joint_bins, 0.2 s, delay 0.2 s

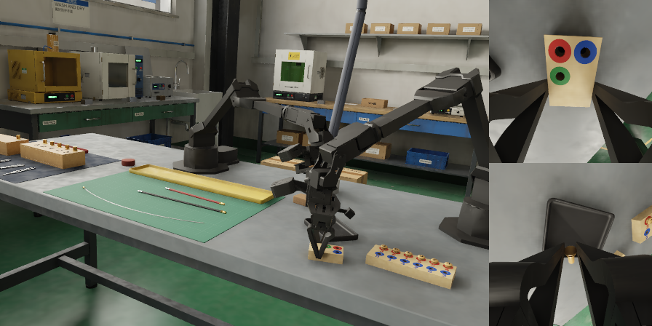R joints 70 50 44 -6 65 96, 295 126 885, 21 30 -93, 36 86 36, 13. L joints 34 32 84 1 63 -36, 461 195 838, 1 -4 -100, 93 36 0, 44. Camera 1227 511 1201, -81 -54 -23, -57 82 6

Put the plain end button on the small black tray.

128 128 128 128 128 128 12 128 128 128 128 128 128 254
